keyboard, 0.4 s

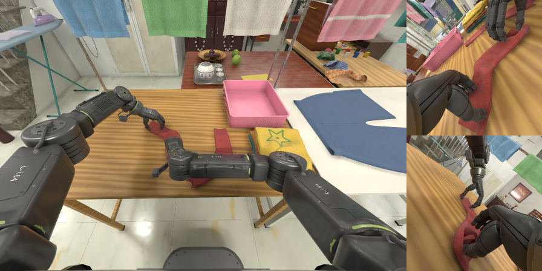R -131 502 362, -13 93 35, -32 -37 87, 43, tips 13 11 105, 17 67 105, 3 67 105, -11 68 102, -23 69 91. L -233 513 508, 0 100 0, -98 0 -18, 43, tips 13 -11 105, 18 -67 106, 3 -67 105, -11 -67 102, -23 -69 92. Base. Head 0 48. Camera 1306, 0 75 67, 100 0 0

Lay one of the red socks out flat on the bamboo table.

R> a1 f2 s9 k1 e6 z2 thumb -1 1 0
